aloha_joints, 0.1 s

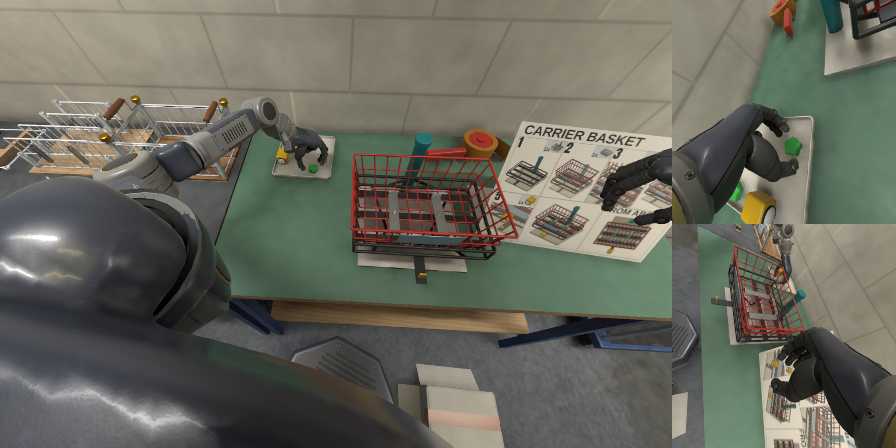R joints 52 83 -56 68 102 -99 -56, 525 -283 278, 0 0 -100, 26 97 0, 30, tips 15 24 124, 21 70 125, 4 69 125, -13 70 122, -27 72 109. L joints 63 69 -88 63 95 -52 -43, 577 370 39, 0 0 -100, -83 55 0, 46, tips 15 -16 124, 24 -77 125, 6 -77 125, -10 -40 66, -22 -39 60. Torso joints 621. Base. Head 28 58. Camera 95 32 617, 47 24 -85, 46 -89 0
[1.096, 1.206, -1.543, 1.093, 1.655, -0.908, -0.744, 0.48, 0.015, -0.016, 0.124, 0.024, -0.077, 0.125, 0.006, -0.077, 0.125, -0.010, -0.040, 0.066, -0.022, -0.039, 0.060, 0.905, 1.441, -0.977, 1.186, 1.781, -1.730, -0.972, 0.31, 0.015, 0.024, 0.124, 0.021, 0.070, 0.125, 0.004, 0.069, 0.125, -0.013, 0.070, 0.122, -0.027, 0.072, 0.109, 0.621, 0.000, 0.000, 0.000, 0.481, 1.014]

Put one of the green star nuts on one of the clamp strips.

[1.096, 1.193, -1.545, 1.087, 1.649, -0.901, -0.753, 0.31, 0.015, -0.027, 0.124, 0.024, -0.068, 0.125, 0.006, -0.067, 0.125, -0.010, -0.040, 0.066, -0.021, -0.040, 0.060, 0.905, 1.441, -0.977, 1.186, 1.781, -1.730, -0.972, 0.31, 0.015, 0.024, 0.124, 0.021, 0.069, 0.125, 0.004, 0.069, 0.125, -0.013, 0.070, 0.122, -0.027, 0.073, 0.109, 0.621, 0.000, 0.000, 0.000, 0.480, 1.014]
